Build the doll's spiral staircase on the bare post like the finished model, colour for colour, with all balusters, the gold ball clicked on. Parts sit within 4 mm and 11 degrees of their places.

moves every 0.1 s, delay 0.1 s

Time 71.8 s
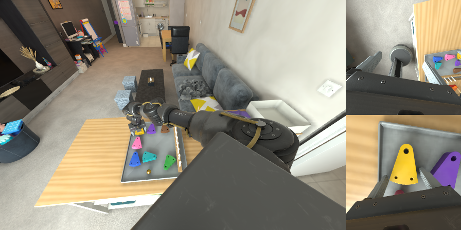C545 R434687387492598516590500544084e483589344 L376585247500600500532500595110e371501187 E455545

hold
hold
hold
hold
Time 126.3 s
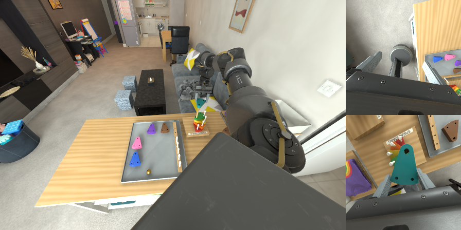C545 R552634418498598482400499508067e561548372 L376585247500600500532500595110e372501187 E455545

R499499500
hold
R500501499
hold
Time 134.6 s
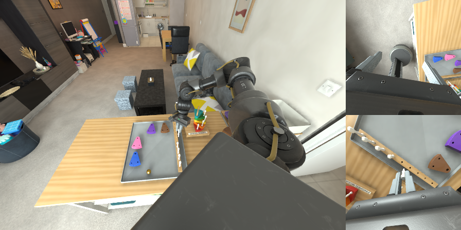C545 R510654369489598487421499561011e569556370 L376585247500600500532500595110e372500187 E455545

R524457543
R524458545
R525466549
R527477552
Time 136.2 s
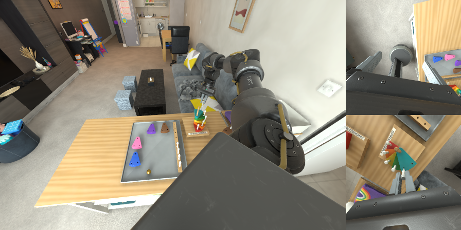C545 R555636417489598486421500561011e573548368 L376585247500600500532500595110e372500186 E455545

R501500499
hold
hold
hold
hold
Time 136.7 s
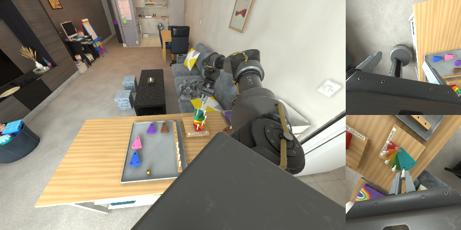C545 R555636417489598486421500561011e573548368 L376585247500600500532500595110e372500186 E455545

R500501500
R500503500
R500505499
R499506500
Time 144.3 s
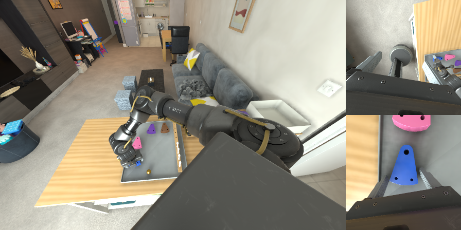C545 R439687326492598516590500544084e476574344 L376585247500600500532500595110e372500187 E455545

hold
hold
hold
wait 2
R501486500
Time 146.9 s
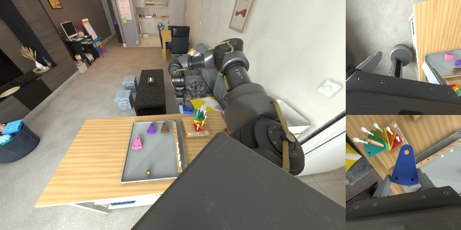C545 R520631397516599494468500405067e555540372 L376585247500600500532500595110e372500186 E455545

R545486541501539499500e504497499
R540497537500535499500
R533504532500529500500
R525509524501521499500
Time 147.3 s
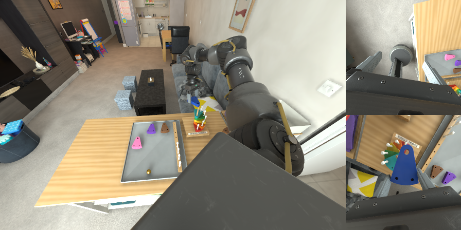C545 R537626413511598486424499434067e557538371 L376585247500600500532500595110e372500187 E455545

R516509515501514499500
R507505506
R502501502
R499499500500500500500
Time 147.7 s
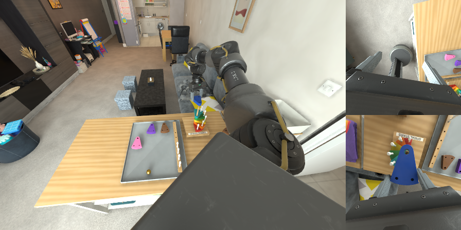C545 R543629418509598485414500449067e554543372 L376585247500600500532500595110e372500186 E455545

hold
hold
hold
R501504500500502500500
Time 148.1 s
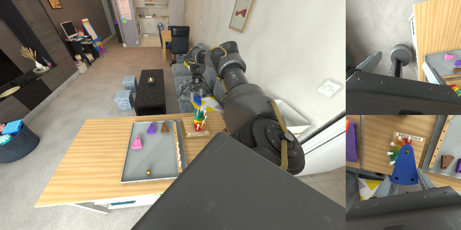C545 R543629419509598485414500449067e553543373 L376585247500600500532500595110e372500186 E455545

R502508499500503500500
R501510499
R500509500
R500508500
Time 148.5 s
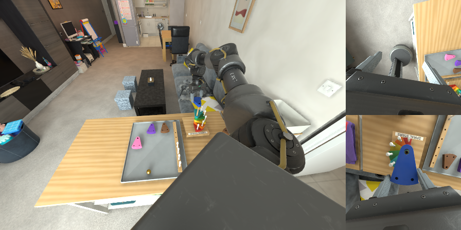C545 R543632418509598484413500451067e553545373 L376585247500600500532500595110e372500187 E455545

R500508500
hold
hold
hold
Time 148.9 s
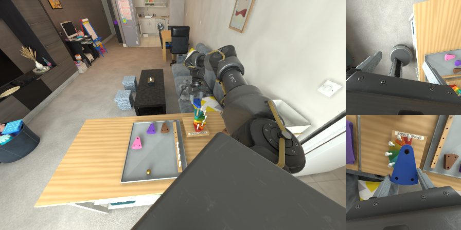C545 R543634418509598484413500451067e553546373 L376585247500600500532500595110e372500186 E455545

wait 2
R500506500
R500513500500501500500
R500517500
R500517500
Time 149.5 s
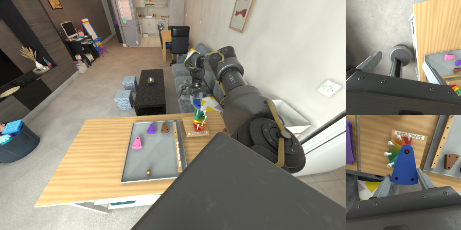C545 R543637419509598484413500451067e553548373 L376585247500600500532500595110e372500187 E455545

R500516500
R500516500
R500516500
R500516500
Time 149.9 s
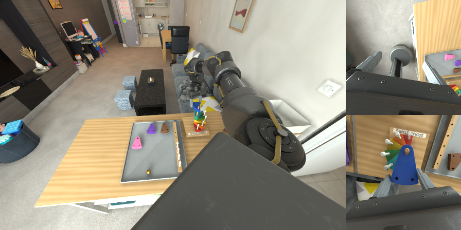C545 R543644418509598484412500452067e551552373 L376585247500600500532500595110e372500186 E455545

R500516500
R499516500
R500515500
R500513500
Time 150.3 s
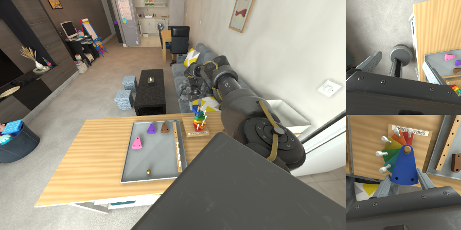C545 R543650418509598484412500452067e550557374 L376585247500600500532500595110e372500186 E455545

R500509500
R500506500
hold
R500500500501500500515
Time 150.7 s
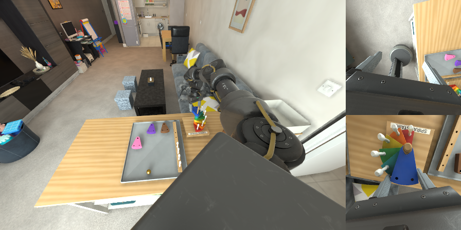C545 R544655418509598484412500452067e549560373 L376585247500600500532500595110e372500186 E455545

hold
hold
hold
hold
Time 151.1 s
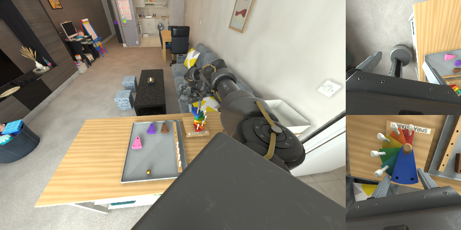C545 R543655419509599485412501452081e549559374 L376585247500600500532500595110e372500187 E455545

hold
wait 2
R500487500
R500473499
R497458493
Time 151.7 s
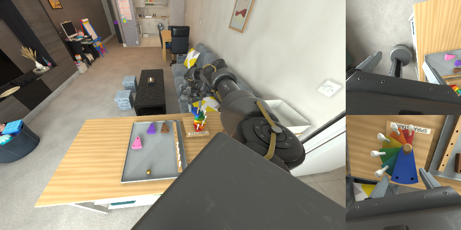C545 R543653419509599485412500452082e550558373 L376585247500600500532500595110e372500186 E455545

R493450485
R488446476
R484450467499501500464e529466491
R478467456e526475491
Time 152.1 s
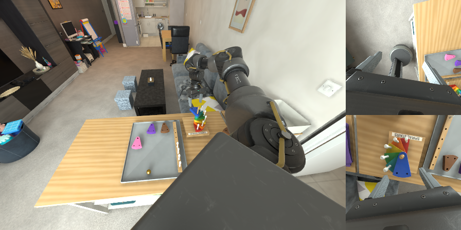C545 R541634413508599486412500452082e560545372 L376585247500600500532500595110e372500186 E455545

R474486448499501499460e521484492
R471504446499501500467e514495495
R471516448499501500500e505503499
R473529452499501500500e496511503
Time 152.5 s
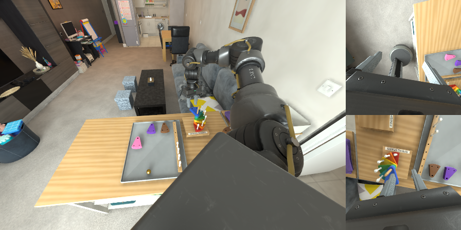C545 R530626394508599486412501453036e569538369 L376585247500600500532500595110e372500187 E455545

R474539455499501500500e489517506
R475543457e483518507
R476544457499502501500e480518507
R476542455e478522507
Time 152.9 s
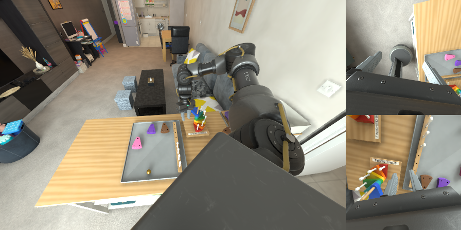C545 R520640376509599486411501454032e565544370 L376585247500600500532500595110e372500187 E455545

R478539455e478529506
R482534459e479528504
R486528466
R490520476
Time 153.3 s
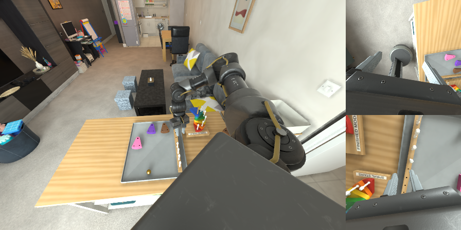C545 R511656358508599485411501455032e556554373 L376585247500600500532500595110e372500187 E455545

R493512485
R497506493
hold
hold
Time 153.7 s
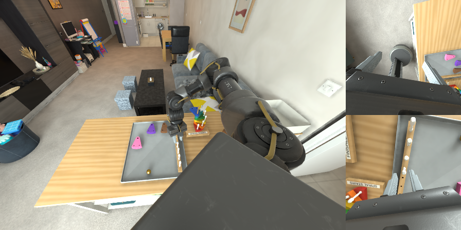C545 R508661351508599485411500455032e551558373 L376584247500600500532500595110e372500186 E455545

hold
hold
R500507500
R499515499500501500500
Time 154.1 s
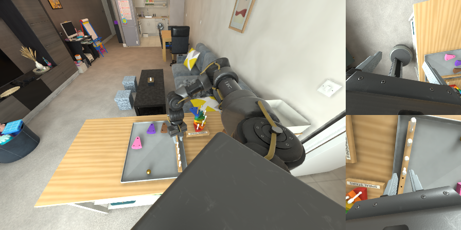C545 R508662351508599485411500455032e551558373 L376584247500600500532500595110e372500186 E455545

R500518499
R500516500
R500513501500500500500
R500510500
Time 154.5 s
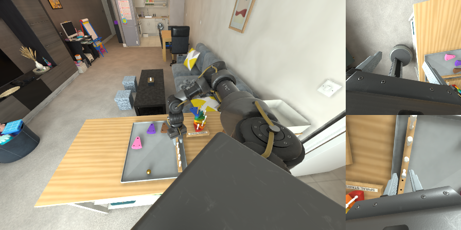C545 R508668351508599485410500456032e549562373 L376585247500600500532500595110e372500186 E455545

R500505500
hold
hold
R500500499500500500468
hold
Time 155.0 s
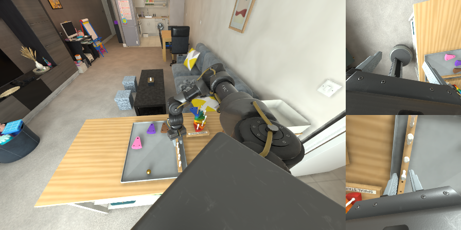C545 R508671351508598485410500456032e549564373 L376585247500600500532500595110e372500187 E455545

R500500500
hold
hold
hold
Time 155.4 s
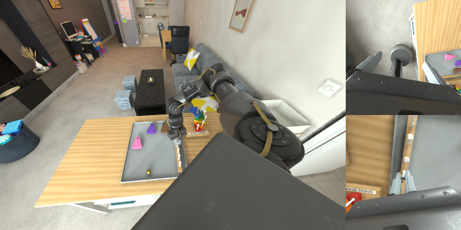C545 R508671351508598485410500456011e549564373 L376585247500600500532500595110e372500186 E455545

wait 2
R500486500
R501471503
R506461516500503500500
R512459531500506499500
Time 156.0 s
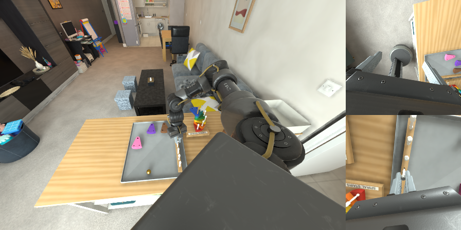C545 R508663352507599485410500456011e551560373 L376585247500600500532500595110e372500186 E455545

R516458543500508500500e529472495
R519458547500509500500
R520457547500509500500
R521456546500510499500
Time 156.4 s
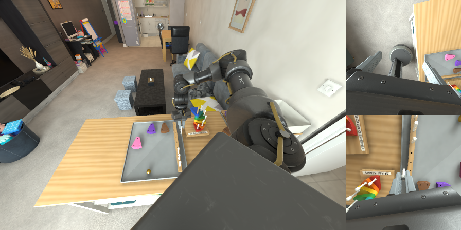C545 R515645369505599484406499467011e562549372 L376584247500600500532500595110e372500186 E455545

R523458547500510499500
R525463548500511499500e507481496
R526474553500512499500e497483499
R527486558500512499500e488488502
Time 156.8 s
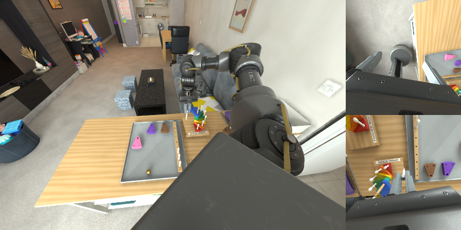C545 R525630389503598482402500481011e570543369 L376585247500600500532500595110e372500187 E455545

R530496558501512499500e481498505
R534501556501512499500e477502506
R536506545501511499500
R533509534501508499500
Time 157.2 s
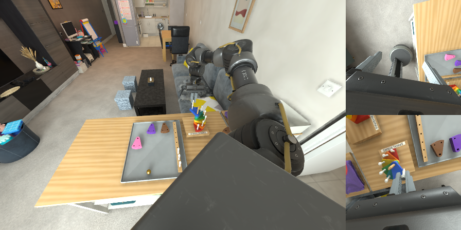C545 R537628411500598482400500499011e563540370 L376585247500600500532500595110e372500186 E455545

R526509522501505499500
R516506513501503500500
R507503506
R503502502
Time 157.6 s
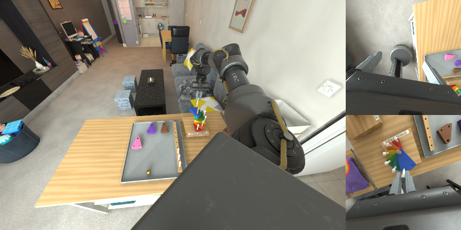C545 R546631419498598482400499506011e556545372 L376585247500600500532500595110e372500186 E455545

hold
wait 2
R500501500
R500503500501500500500
R500505499
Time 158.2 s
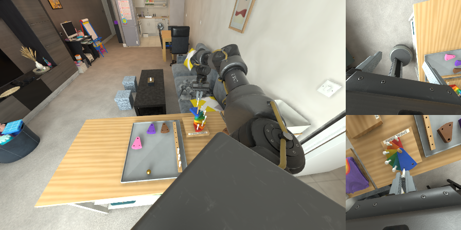C545 R547631420499598482400500506011e556546373 L376585247500600500532500595110e372500187 E455545

R500505499501500500500
R501506499
R500506500501500500500
R500506500
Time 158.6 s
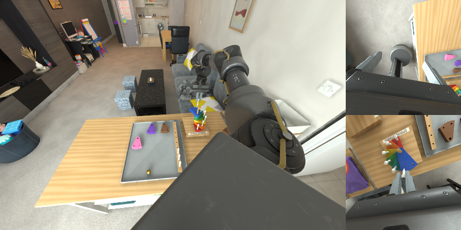C545 R547633420499599484400500506011e558546372 L376585247500600500532500595110e372500187 E455545

R500505500
R500505499
R500505500
R500506500
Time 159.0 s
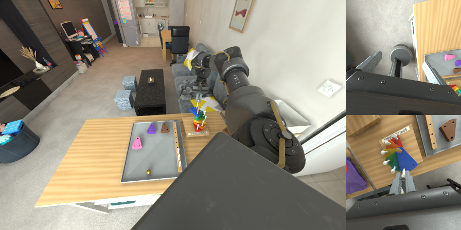C545 R547636420499599484400500506011e558547372 L376585247500600500532500595110e372500187 E455545

R500506500
R499505500
R499505500
R499505500
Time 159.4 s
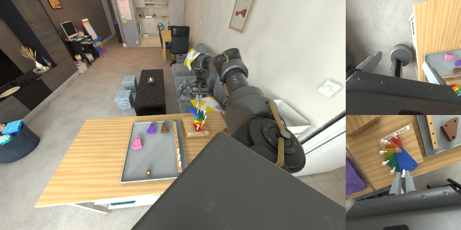C545 R547638420499599484400500506011e558549372 L376585247500600500532500595110e372500187 E455545

R500506500
R500506500
R500506500
R500505500
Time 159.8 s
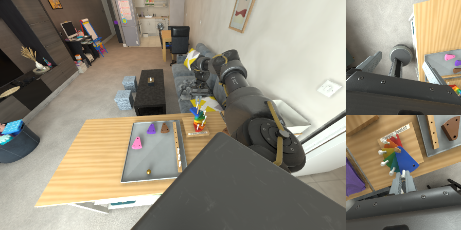C545 R547641420499599484400500506011e557550373 L376585247500600500532500595110e372500187 E455545

R501505500
R501504500
hold
R500500499500500499518
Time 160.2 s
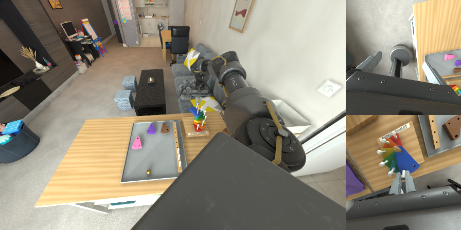C545 R547643420499599484400500506011e557552373 L376585247500600500532500595110e372500187 E455545

hold
hold
R500500500
hold
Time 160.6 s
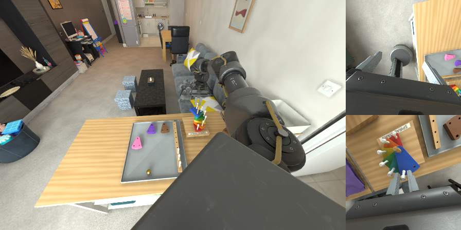C545 R547643420500599484400500506028e557552373 L376585247500600500532500595110e372500187 E455545

hold
hold
hold
R499485499500501500500
R496471498500503500500
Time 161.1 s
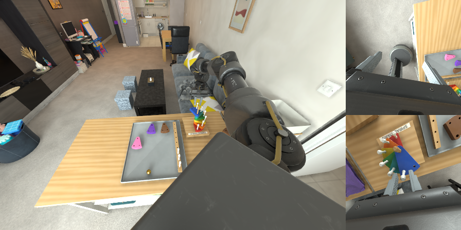C545 R547643420500599484400501506029e557552373 L376585247500600500532500595110e372500186 E455545

R482461494500515501500
R467463487500528500539
R456473484500538500500
R450487483499543500540e509492497
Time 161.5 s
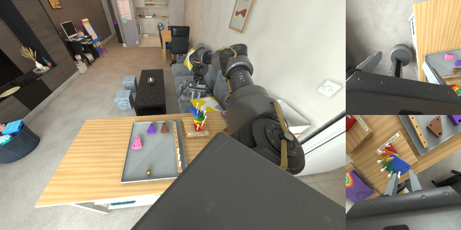C545 R537628417495599486405500532033e561544372 L376585247500600500532500595110e372500187 E455545

R448508483499545501540e505503499
R447524482499545501529e502513501
R448534482499545501500e497521503
R449537483500546501500e490523503
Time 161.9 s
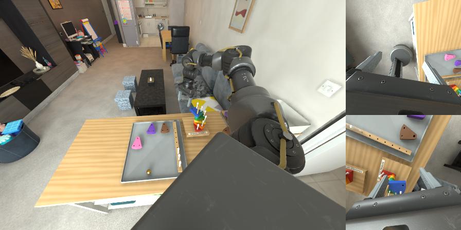C545 R516632409487599491443500582084e564545371 L376585247500600500532500595110e372500187 E455545

R448538483500546501500e483524504
R448538482500546501500
R449537483500545501500
R449537483500545501500
